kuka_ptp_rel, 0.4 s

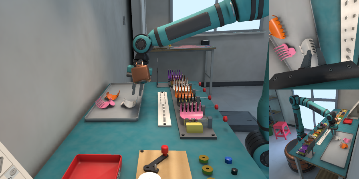R joints 33 -5 113 4 62 -101, 539 -296 68, 17 -4 -98, -90 41 -17, 19. Camera 826 580 365, -29 -91 -29, -95 32 -5

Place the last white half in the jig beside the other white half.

PTP_REL {A1 -0.32, A2 1.14, A3 1.27, A4 -0.40, A5 -1.98, A6 0.46}
